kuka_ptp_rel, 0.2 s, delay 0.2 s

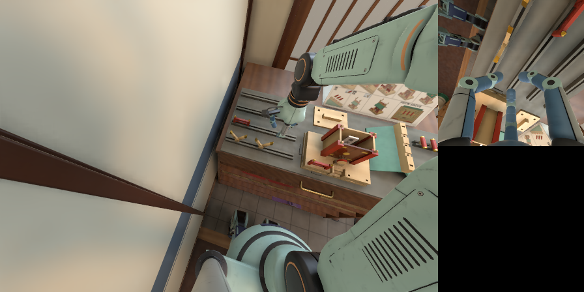R joints -14 14 114 -3 47 16, 393 100 125, -4 -2 -100, 100 0 -4, 31, tips 0 -24 147, 20 12 146, -20 12 146. Torso joints 276. Base. Camera 30 228 641, 40 12 -91, 30 -95 0

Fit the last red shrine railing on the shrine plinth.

PTP_REL {A1 -4.39, A2 4.28, A3 -5.35, A4 -0.68, A5 0.45, A6 4.80}
GRIP(31.2)
